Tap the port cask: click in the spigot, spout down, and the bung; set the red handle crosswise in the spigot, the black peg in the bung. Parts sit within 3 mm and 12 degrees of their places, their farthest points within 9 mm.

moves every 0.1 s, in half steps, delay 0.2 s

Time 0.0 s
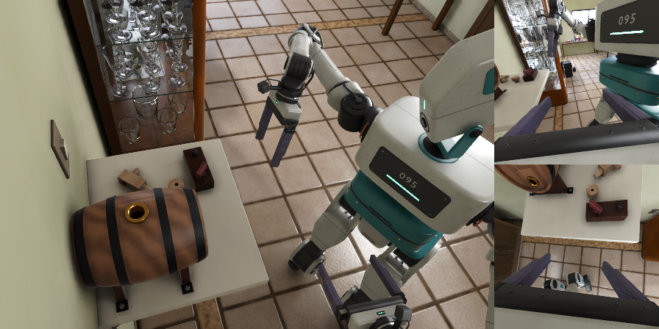C552 R538711426482594470474524593128e567673515 L589718345481532593598495521128e671724290

hold
B503500494
B512500479
B523499462
R496502501 B530499449
L496502501 B532498445
B529499451
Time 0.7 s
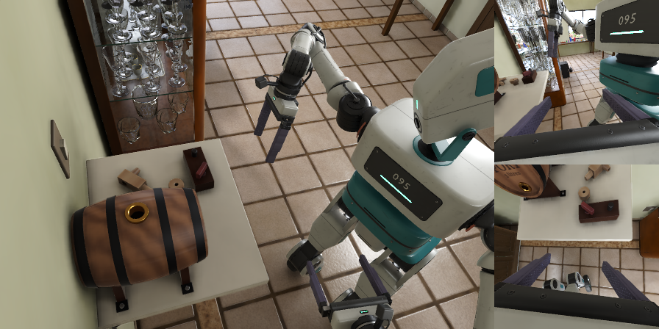C552 R534711432479594473484524596128e572672517 L576718346491532594599495511128e652724283

B520499466
B509500485
R504498499 L504498499
L504498499
hold
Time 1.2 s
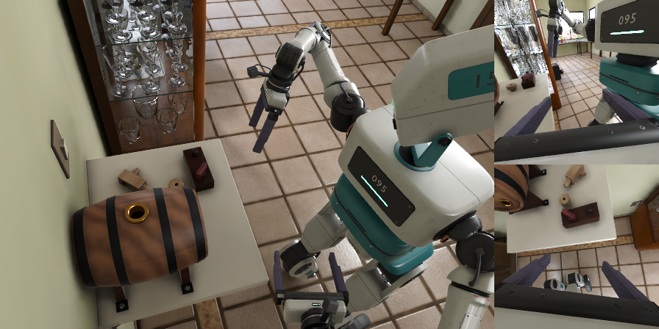C552 R530711438476594475494524597128e577672519 L562718349502532595600495500128e631724278

hold
hold
R486502488500502500460
R467506478500506500460
R449512465500508502460
R433514456501510504500
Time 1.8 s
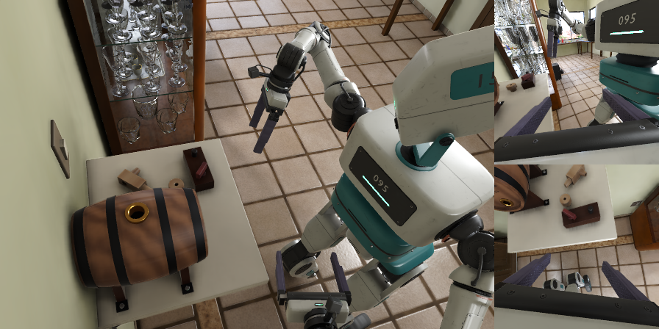C552 R528711437476594475495524597128e571673518 L563718349501532595600495500128e631724278

R421514448501512504460
R414514445501514504466
R410516446500516508500
R407514450500518510500e428540434
R402512457498520513500e446528441
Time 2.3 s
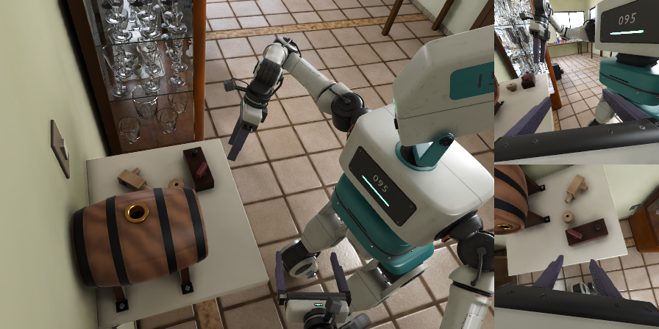C552 R508715423471593478505524597060e542686501 L562718349501532595600495501128e631724278

R400512464499524515500e455522443
R396514477501526516500
R393516486503526516500
R395520492510526512500
R397522495516528511500
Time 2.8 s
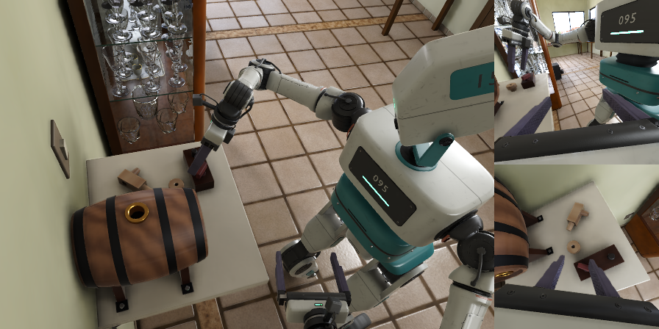C552 R481719413458589486523525594060e529693485 L563718349501532595600495500128e631724278

R401526492522526506500
R408530489527522501500
R422530486526516499500
R437528488522512498500
R454524492514508499500
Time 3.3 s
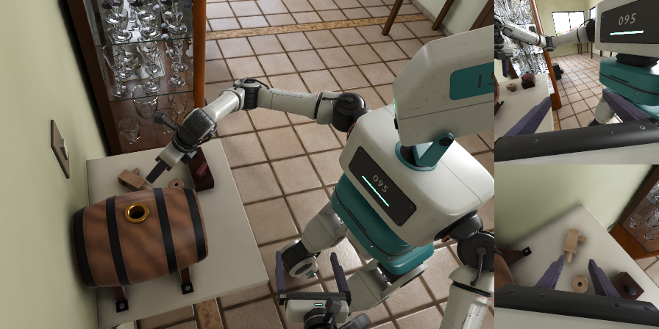C552 R455727410454588513543509590060e519694460 L563718349501532595600495500128e631724278

R473518497509504502500
R486508503
R494500503500500502500
hold
hold
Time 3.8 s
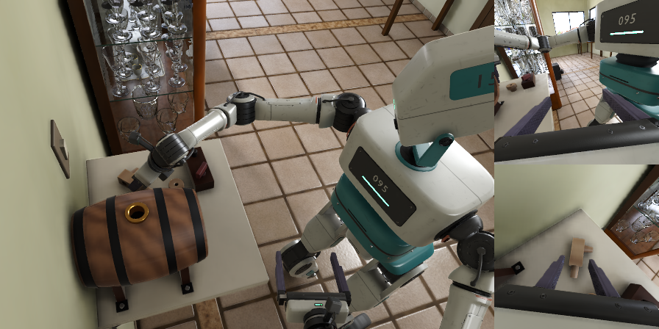C552 R446732408456587524548500588060e518693451 L563718349501532595600495500128e631724278

R498508500
R496516501
R494526503
R492530501
R493530503
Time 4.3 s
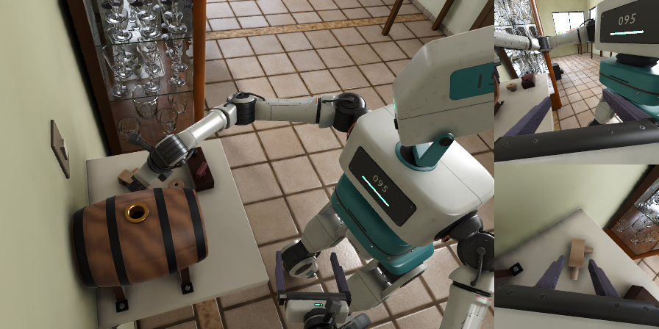C552 R446735408456586524548500588060e518694451 L563718349501532595600495500128e631724278

R494526503
R496520503
R496512503500500500460
R498506500498500500460
R500504500498500500460
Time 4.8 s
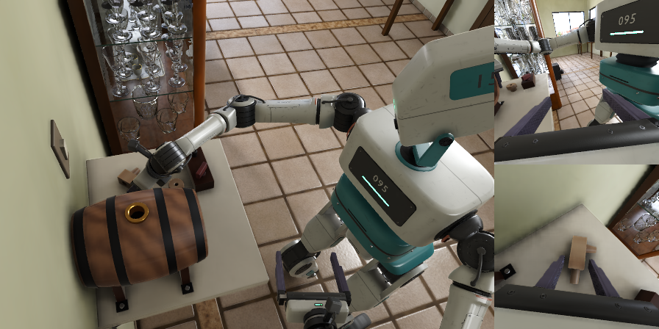C552 R444741409456586524548500588060e519697452 L563718349501532595600495500128e631724278

R500502500500500500500
R500500500500500500460
R500498500500500500463
hold
hold
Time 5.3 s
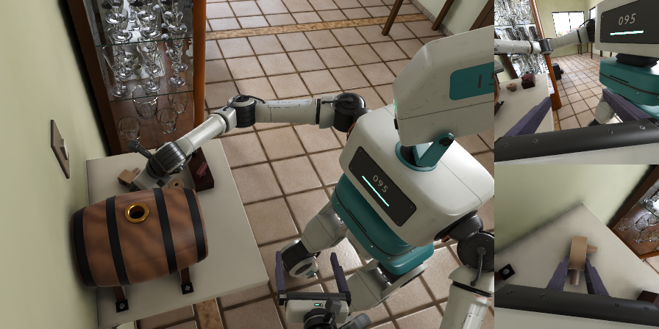C552 R444742409456587524548501588036e519697452 L563718349501532595600495500128e631724278

hold
R500490498 L496496501497500505460
R500480498 L490492500492502512460
R504470499498496500500 L482488499489502518460
R508464499496492499500 L476484501486502523460
R516462499493486497500 L472478501483504528465
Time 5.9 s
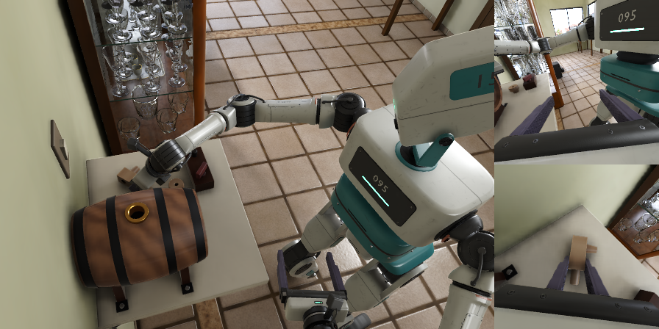C552 R444738409456587523547501588036e519695452 L560716349499537593600503500092e629722277

R524462497489480496500 L467474500481504530500
R534468496485472497500 L465472498480504532500
R544472494483468495500 L465468497480504532500
R549476493485468495500 L465466497481502530500
R555476490485468495500 L463468497481502530500
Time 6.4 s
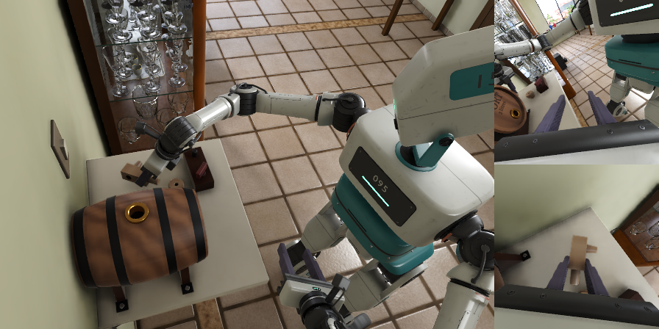C552 R452729408455589503527510596036e521694465 L551709348490552585595531492057e620714277

R563478490484466493500 L461468497482504532500
R569478489484466493500 L459468498481504530500
R575478486484466493500 L457470500481502530500
R580480483484466493500 L455474500481502530500
R586482480484466493500 L454480503481504530500
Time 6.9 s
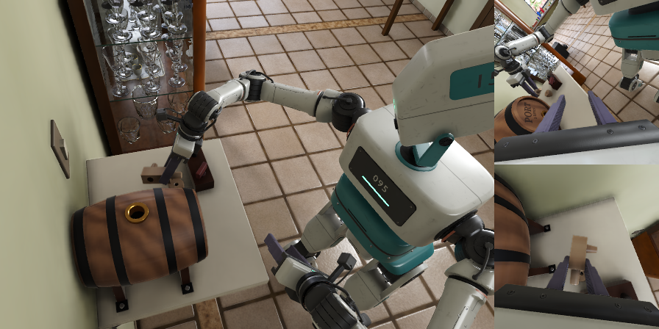C552 R470722405463590477497524597036e527694481 L540700348476562575582554482057e612706278

R589482477484466493500 L452486507479504530500
R592484472484466493500 L455492511481502530500
R592484468484466493500 L459496510483502528500
R591484462484466493500 L467500508488502521500
R586484459484466493500 L477502508492502514500
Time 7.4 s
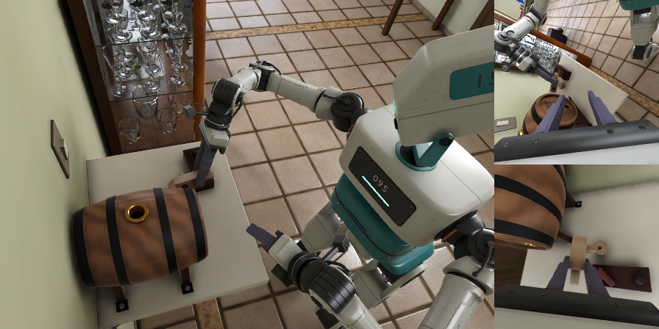C552 R495717398479586454468538587036e534693492 L528697350461566565564570468057e606701281

R577486457482468493500 L489500504495500507500
R571484454480468494500 L496500501
R562484452481468496500
R553484447481468496500e491514487
R542482445479468498500e488518482
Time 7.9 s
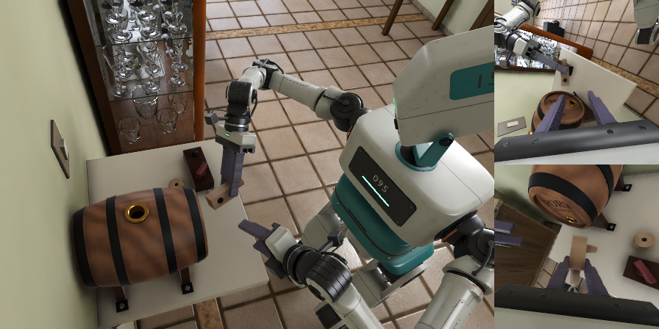C552 R515713386500578437447553566036e535695493 L525697351457566562559572464057e605700282

R535482447479470498500e485522472
R524482446477470498500
R516482446478470500500
R511482449478474502500
R506482454480476502500
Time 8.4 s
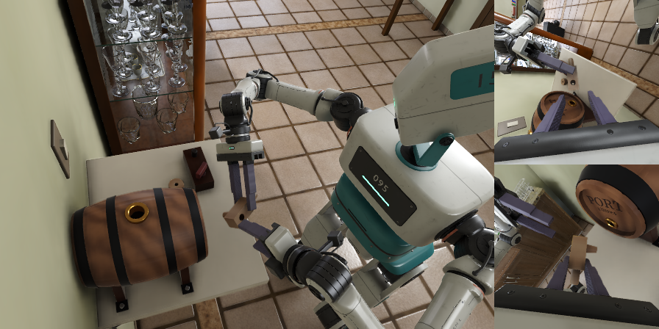C552 R524708372522564426432564536036e531701484 L525697351457566562559572464057e605700282

R502486465484482501500
R501490475490488500500
R500494488494494501500
R499498496
hold
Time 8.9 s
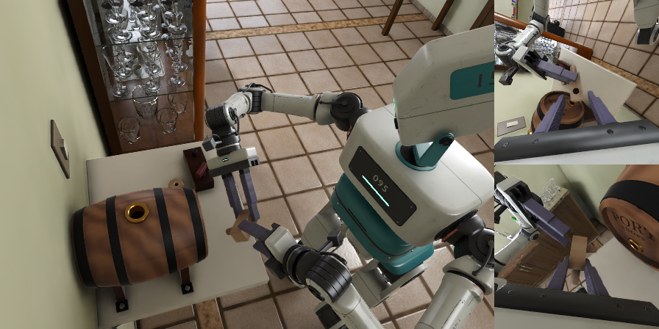C552 R525705363533555423428567516036e527706475 L525697351457566562559572464057e605700282

hold
L497506505
L492512512
L487520519
L484524523
L482524524
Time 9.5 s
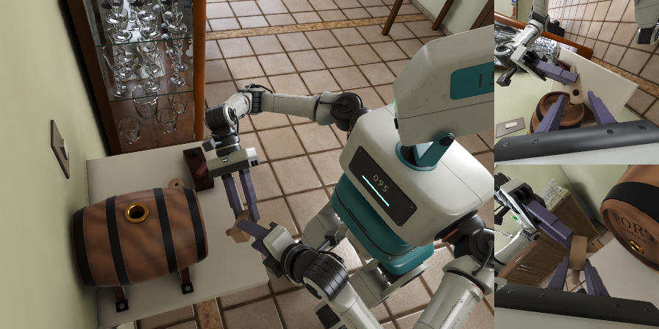C552 R525705363533555423428567516036e527706475 L523699353457566562559572464057e604701283

L484522521
L491516516
L496510509
L497504505
hold
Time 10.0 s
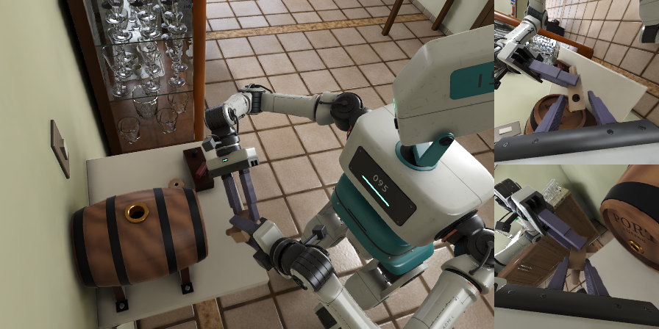C552 R525705363533555423428567516036e527706475 L520704358457566562559572464057e602703286

hold
L500500500500500502460
L500500500500500502460
L500500500500500500460
L500500500500500500460
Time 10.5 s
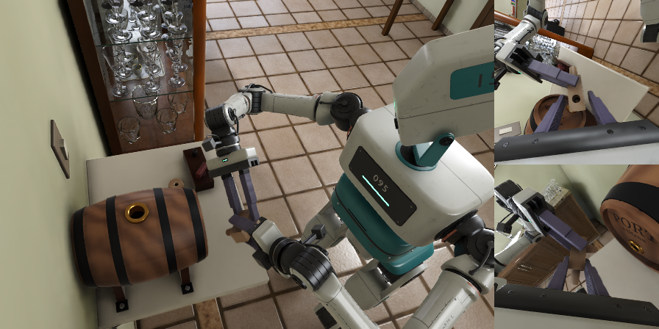C552 R525705363533555423428567516036e527706475 L519705358457565562558573464051e602704286

L500500500500500500467
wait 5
R500500500500500500524
hold
hold
hold
hold
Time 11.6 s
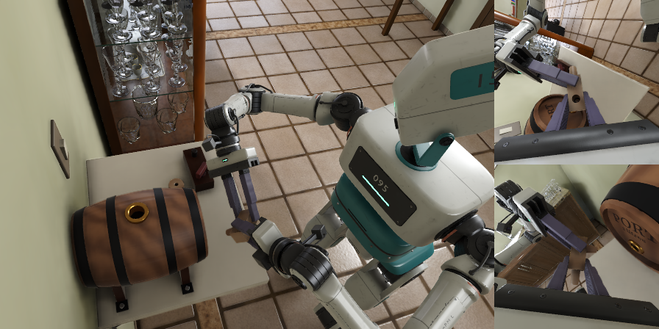C552 R525705363533555423428567516046e527706475 L519705358457565562558573464033e602704286

hold
R497496507
R493490516
R487482527
R481476540502500502500
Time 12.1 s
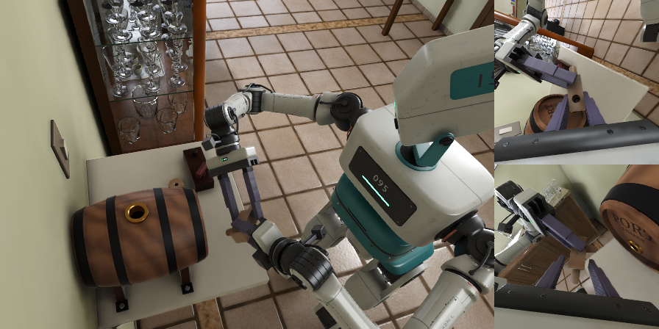C552 R524704365533554423428567516060e528705476 L519705358457565562558573464033e602704286

R471480548505504507509 L502498502501500496500
R461488554510508512500 L504494501504496491500
R452504556516512517500 L508488500508492486500
R443520554518516521500 L513482502510490480500
R437532553521518523500 L515478503511486473500
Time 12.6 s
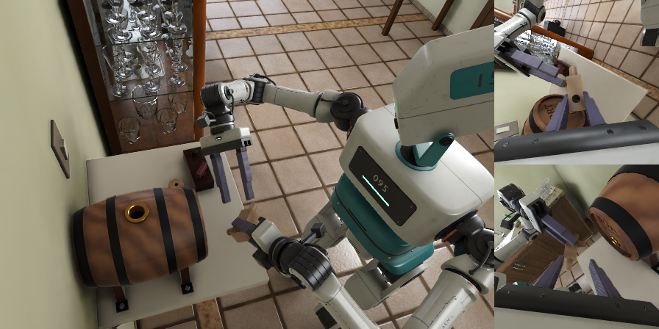C552 R515701378524563426423559525069e530699483 L520703358459566563564570468033e602703286

R431542556523518524500 L515476505513482471500
R427548557523518526500 L515478503513480471500
R425550555523518526500 L515480505511480471500
R425550555523516526500 L516482507509478474500
R425550557521518525500 L516484507507476474500
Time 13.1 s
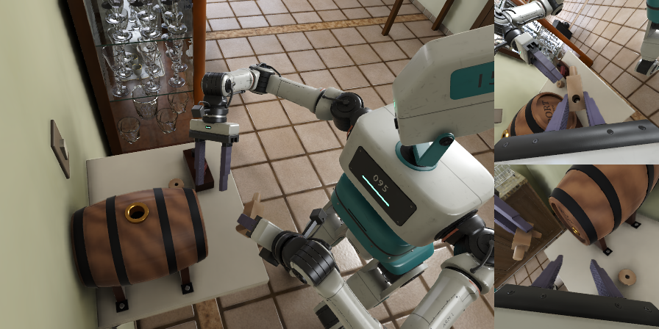C552 R496712393495579439419533548069e534695491 L525698359466569564584553488033e599697287

R429546556521518525500 L516486507507476474500
R436544551521516523500 L514486510507474474500
R447542541516514519500 L512488510505472475500
R461544528513510514500 L512490512504472477500
R474536515508506509500 L512494512504472479500e493488505
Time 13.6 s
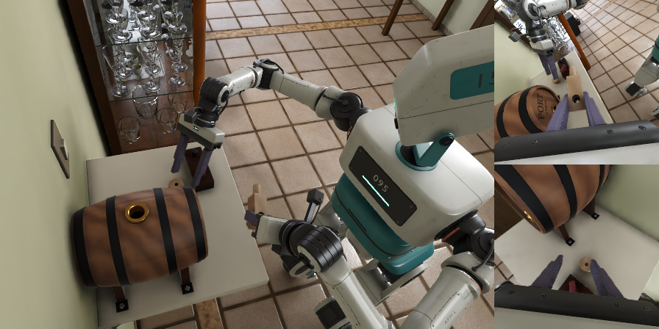C552 R477725407470585457423505564069e537694495 L528694362468573561594530513033e598692287

R486530503 L510494510502470479500e491488508
R494520499 L510496510502470479500
L508500511500468480500
L508502511501468482500
L506502511501468484500
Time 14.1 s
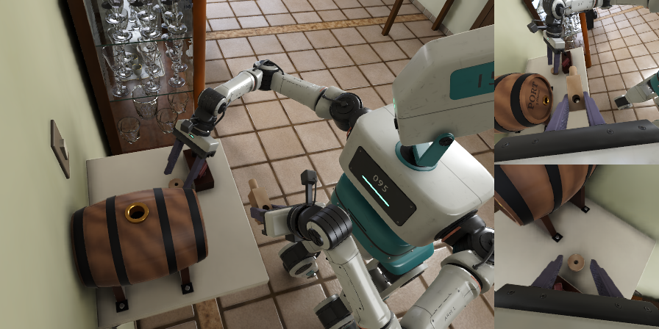C552 R474732408465585460425500566069e537696495 L531693365467578553591511541033e596687289

L506504511499466484500
L504508511497466484500
L502508512497466486500
L500510510500466488500
L500512508498466488500
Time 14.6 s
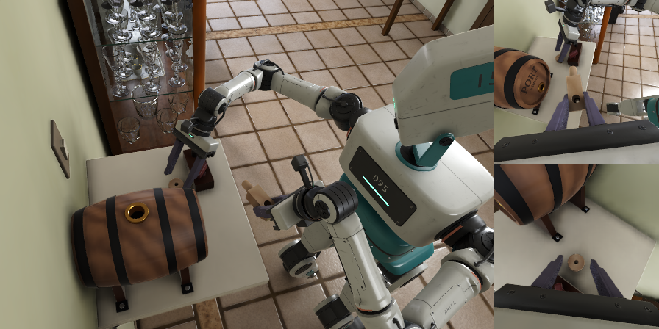C552 R474732409465585460425500566069e537696495 L533694368464584540574499568033e593682292

L500514508498464488500
L496516509498464490500
L493520507497464493500
L493522505497464494500
L491522506497464496500
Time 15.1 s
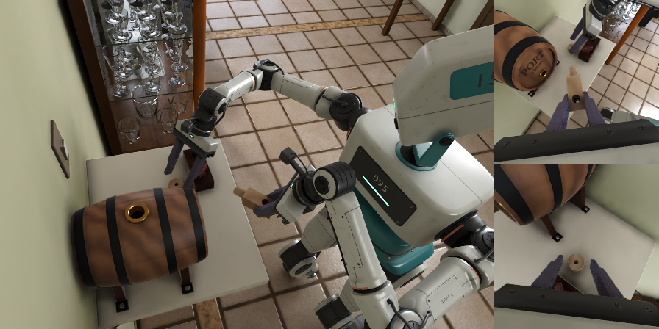C552 R474732408465585460425500566069e537696495 L532699370461589525546495588033e589677297

L487524505497464496500
L484528503496464499500
L482530499496462501500
L478532500496462503500
L475534499497464505500
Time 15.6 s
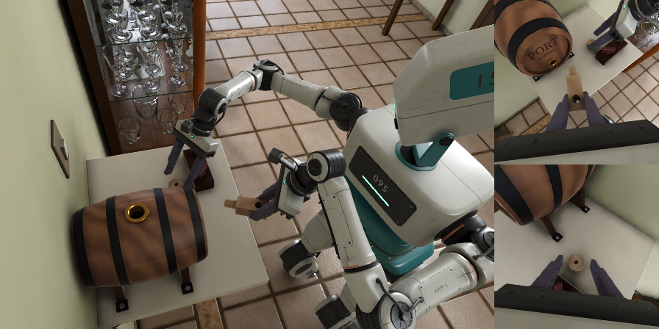C552 R474732408465585460425500566069e537696495 L528706371457590508513498599033e586675303

L471538495497464507500
L468540494498466509500
L468538494498468509500
L472532493498474509500
L478526494500482508500
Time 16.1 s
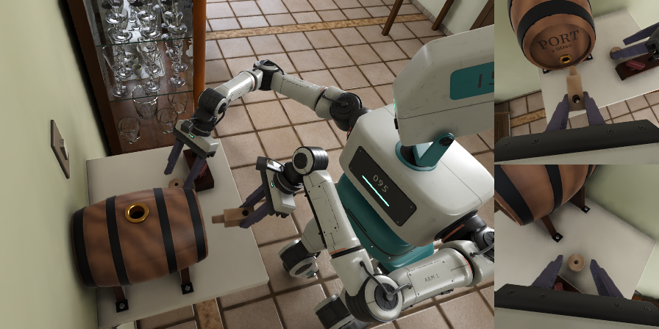C552 R474732408465585460425500566069e537696495 L520717370452587490479500598033e582677311

L487516496499488506500
L496506499
hold
hold
L496500499
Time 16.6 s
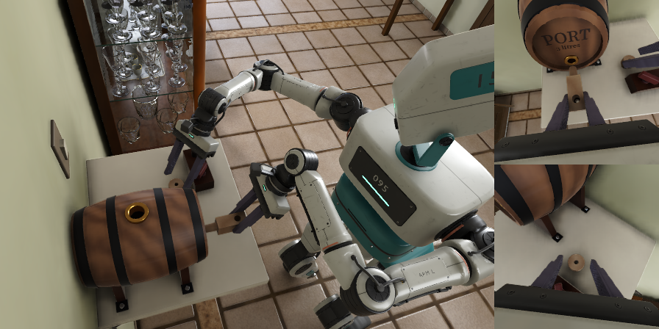C552 R474732408465585460425500566069e537696495 L517720369450585484469500595033e581679313

L491500498500500498500
L487500494
L482498493
L480498492
L476498492500500500500
L472500491
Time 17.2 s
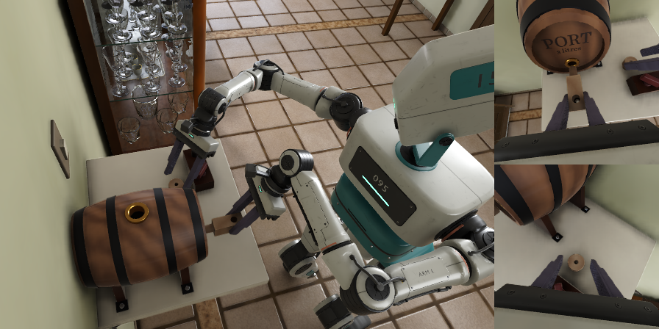C552 R474732408465585460425500566069e537696495 L513720368451586484469500595033e581678314

L470500491
L470500491
L472500491
L474500491
L478500492
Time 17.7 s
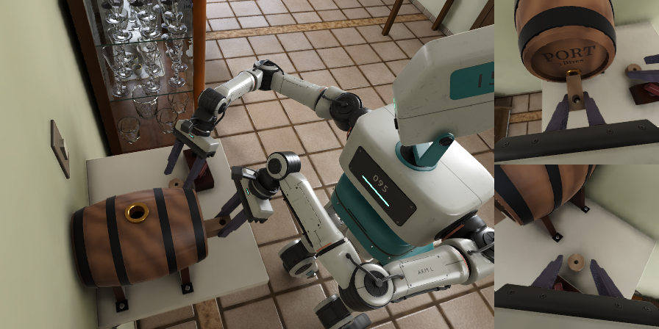C552 R474732408465585460425500566069e537696495 L505721365451586484469500595033e580678316

L474500491
L471500489
hold
hold
L474500491
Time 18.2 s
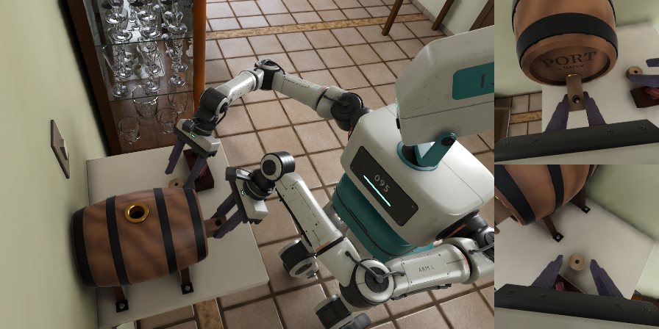C552 R474731409465585460425500566069e537696495 L504721365452586484470501595033e580678317

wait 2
L478500492
L482500493
L491500496
L498498498
L502498500
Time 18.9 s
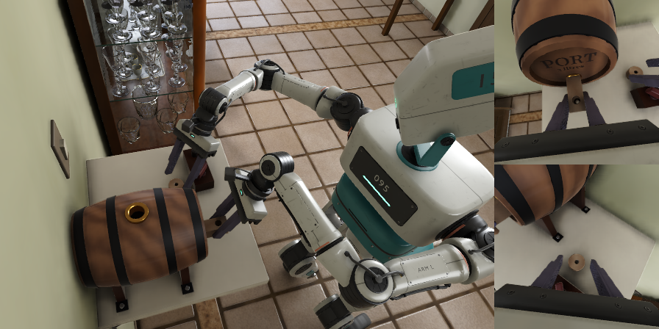C552 R474731408465585460425500566069e537696495 L504721365452586484470501595033e580678316

L507498503e501508496
hold
hold
hold
L504498501
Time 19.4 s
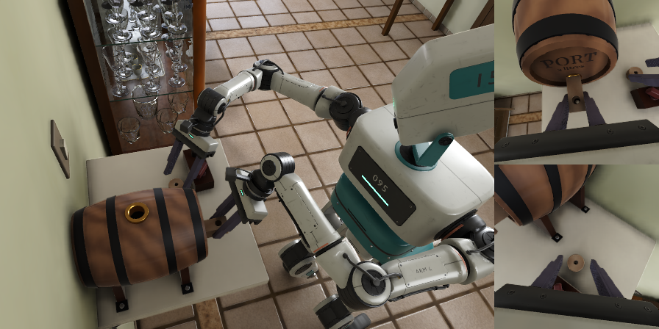C552 R473732408466585460425500566069e537695495 L504721365451586484470500595033e580679316

L502500500500500500525
L500500500
hold
hold
R500502500500502500500 L502498500
